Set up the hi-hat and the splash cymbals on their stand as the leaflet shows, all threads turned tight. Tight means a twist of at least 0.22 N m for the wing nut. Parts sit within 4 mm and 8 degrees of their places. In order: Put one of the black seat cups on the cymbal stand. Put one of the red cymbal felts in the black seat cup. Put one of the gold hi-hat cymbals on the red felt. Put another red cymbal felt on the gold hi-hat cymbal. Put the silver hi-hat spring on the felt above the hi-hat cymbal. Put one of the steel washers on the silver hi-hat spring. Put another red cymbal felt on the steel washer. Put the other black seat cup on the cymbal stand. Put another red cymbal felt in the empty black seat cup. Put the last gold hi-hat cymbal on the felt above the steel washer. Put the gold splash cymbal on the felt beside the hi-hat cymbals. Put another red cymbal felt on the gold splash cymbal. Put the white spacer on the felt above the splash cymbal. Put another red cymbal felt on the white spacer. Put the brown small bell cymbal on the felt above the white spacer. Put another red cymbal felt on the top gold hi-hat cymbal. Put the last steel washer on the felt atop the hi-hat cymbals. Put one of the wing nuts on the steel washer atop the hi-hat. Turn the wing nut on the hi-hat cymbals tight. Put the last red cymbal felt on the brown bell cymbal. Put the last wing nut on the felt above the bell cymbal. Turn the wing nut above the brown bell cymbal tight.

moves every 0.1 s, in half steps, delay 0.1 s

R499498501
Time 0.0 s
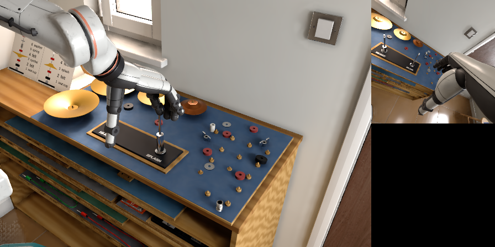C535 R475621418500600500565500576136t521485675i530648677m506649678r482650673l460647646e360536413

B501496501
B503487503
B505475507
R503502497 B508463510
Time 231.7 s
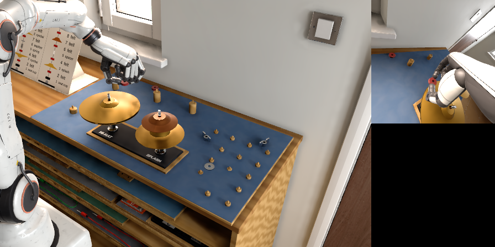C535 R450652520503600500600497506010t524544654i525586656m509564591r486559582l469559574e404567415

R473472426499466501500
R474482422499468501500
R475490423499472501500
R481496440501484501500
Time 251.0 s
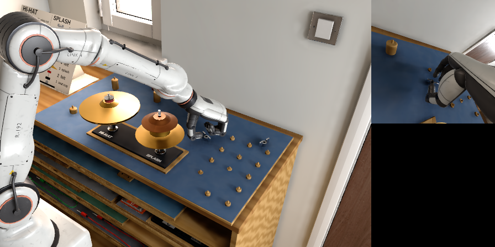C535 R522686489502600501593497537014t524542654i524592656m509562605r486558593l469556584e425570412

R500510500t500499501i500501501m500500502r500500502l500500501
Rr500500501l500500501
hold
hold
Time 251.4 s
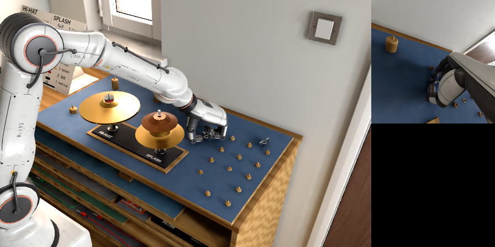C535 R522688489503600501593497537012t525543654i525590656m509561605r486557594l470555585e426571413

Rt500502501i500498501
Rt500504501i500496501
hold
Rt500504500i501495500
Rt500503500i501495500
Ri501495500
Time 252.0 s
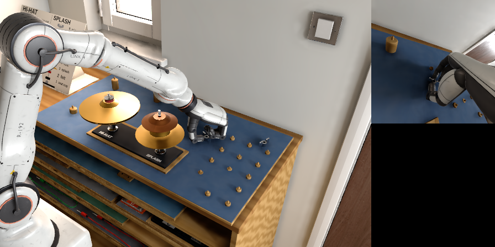C535 R523688489503600501593497537006t525547655i525586657m509561605r486557594l470555585e426570413

Rt500503500i500498500
Rt500501499i500498499m500500499r500500499l501500499
Rt500503497i500495497m500500496r500500496l501501497
Rt501505496i501493496m500499495l501501496
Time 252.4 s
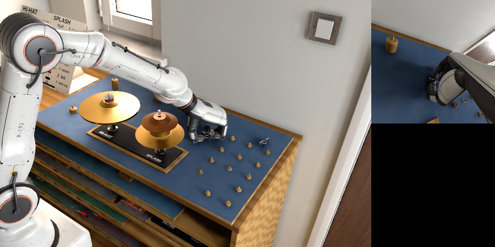C535 R523688489503600501593497536004t524548655i526585657m509561605r486557594l470555584e426570413

R499498499m500500495r500500496l501501496
R499492499t501507498i501494498m500500495r500500496l501501496
R497480500m500500495r500500496
R483458508501494499500m500500496r500501496l500501497
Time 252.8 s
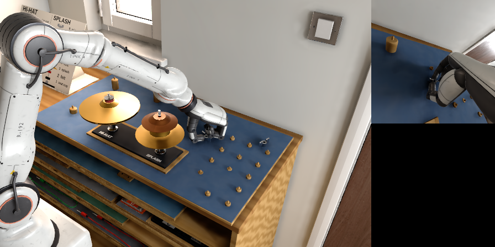C535 R522688489502600501593497536002t524548654i526583656m509561598r486557588l470557579e426570412

R466438519501486499500i501493498m500500496r500501496l500501497
R447428529500476500500m500500496r500501496l500501497
R433428532499466501500i501493497m500500496r500501496l500501497
R426432530499462501500
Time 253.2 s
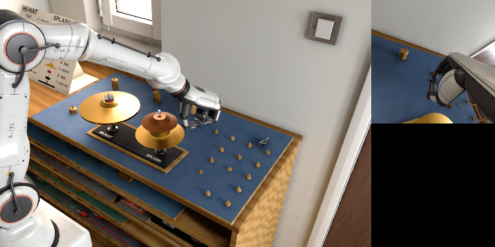C535 R514675494503600502587496549002t524548654i526582657m509561593r486558583l470558575e420568408

R426438525501462501500m500502498r499501497l500501497
R425444520501460501500
R426450516500462503500m500502498r499502498
R423454513500462503500
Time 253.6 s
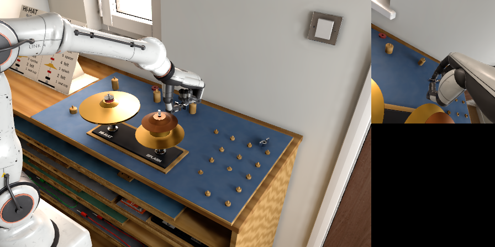C535 R498662499504600502570496572003t524548654i526582656m509563590r486559580l469559572e410565400

R421458510500460503500
R421464505501460504500
R418466502501462504500
R415470499500462503500
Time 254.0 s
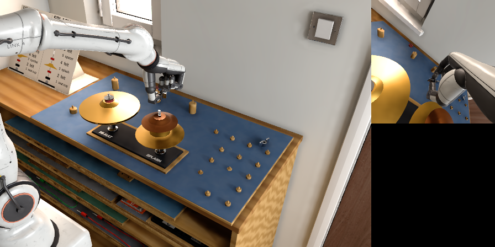C535 R481653501503600503546496589003t524548654i526582656m509564589r486560579l469559572e403564393

R410474496500460503500
R405478492499462504500
R404482490499462504500
R401488487499464504500
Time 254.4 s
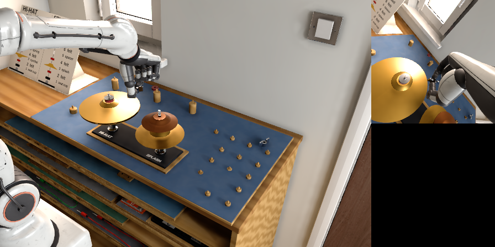C535 R461648500502600503519497598003t524548654i526582656m509564589r486560579l469559572e397564385

R405492486500470503500
R427498488500480503500
R456502492
R476502495
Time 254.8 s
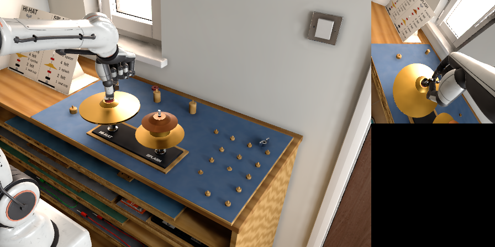C535 R443647498502600503500497600003t524548654i526582656m509564589r486560579l469559572e393565377

R489500497
R496500499500498503500
hold
R501500499500500503500
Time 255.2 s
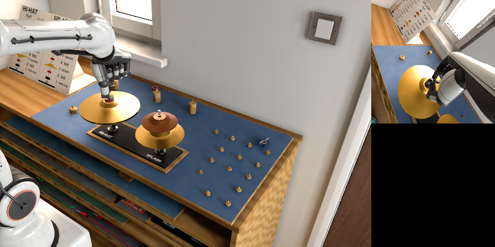C535 R441647498501600503499497600003t524548654i526582656m509564589r486560579l469559572e392565376

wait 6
R501500499
hold
hold
hold
R500500500
R501502501
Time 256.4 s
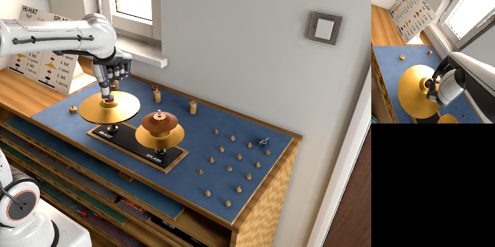C535 R441647497500600503499497600003t524548654i526582656m509564589r486560579l469559572e392565377

R501506501
R501508501
R500508500
R499508499
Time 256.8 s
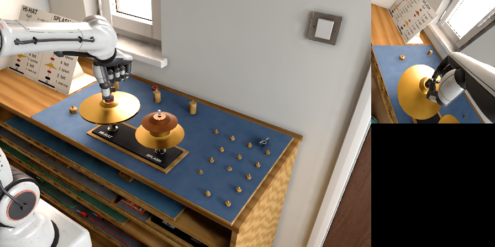C535 R441649498500600503500497600003t524548654i526582656m509564589r486560579l469559572e393565377

R500510497
R501510499
R501506499
R500502500
